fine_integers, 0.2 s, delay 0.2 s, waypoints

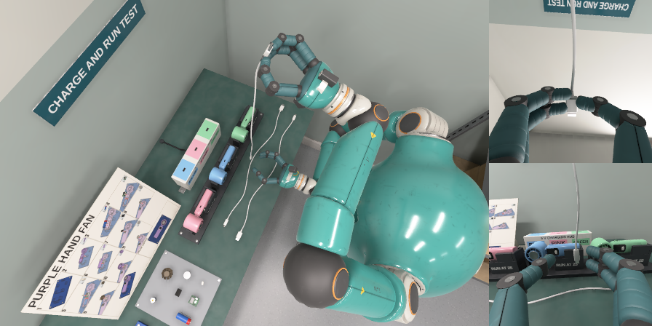R 471 -28 102, 100 -3 1, -3 -100 0, 46, tips 0 -32 146, 12 31 147, -12 31 147. L 499 -33 636, 95 -4 30, 5 100 -1, 8, tips 0 16 129, 12 -7 130, -12 -11 131. Base. Camera 394 303 1012, 13 -32 -94, -92 -40 1
47094,-2783,10243,21954,-416,22172,4579,0,-3168,14568,1152,3120,14655,-1152,3120,14655,49907,-3323,63620,252,12708,-440,782,0,1590,12908,1151,-677,13001,-1152,-1127,13071,0,0,0

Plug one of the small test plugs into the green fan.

47686,-3497,10009,21547,352,22060,3692,0,-2668,14568,1151,2620,14655,-1151,2620,14655,49906,-3325,63624,248,12702,-443,0,0,660,12424,1151,-31,12637,-1151,-216,12625,-14,35,1
